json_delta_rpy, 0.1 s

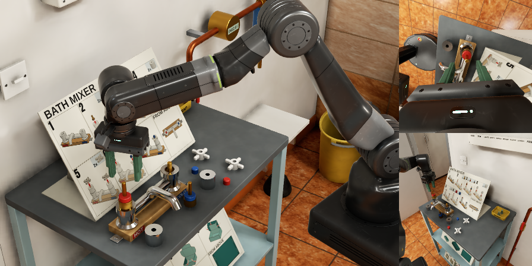R 430 492 172, 0 0 -100, 86 51 0, 50. Base. Camera -501 1161 1046, 59 -58 -56, -70 -72 0

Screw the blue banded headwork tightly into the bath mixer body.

{"arm": {"position": {"x": -2.2, "y": -10.5, "z": 1.5}, "rotation": {"roll": 0.0, "pitch": 0.0, "yaw": 3.7}}}
